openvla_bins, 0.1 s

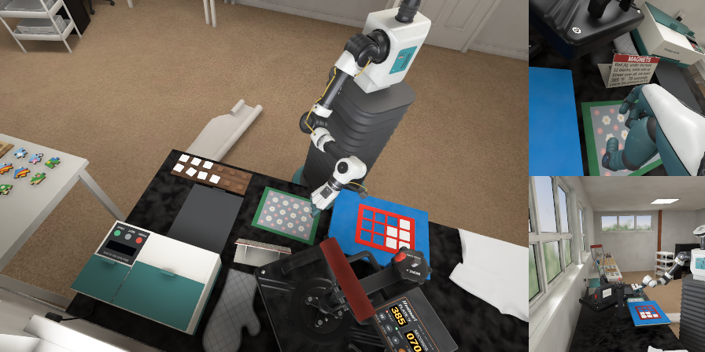R 230 147 1110, 3 59 81, -82 47 -31, 25, tips 16 19 107, 16 75 107, 6 43 74, -10 40 66, -21 39 60. Base. Camera 1124, 4 -56 -83

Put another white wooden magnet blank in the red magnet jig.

111 125 134 129 134 137 68 128 128 128 128 128 128 128 128 128 128 128 128 128 128 128 128 128 128
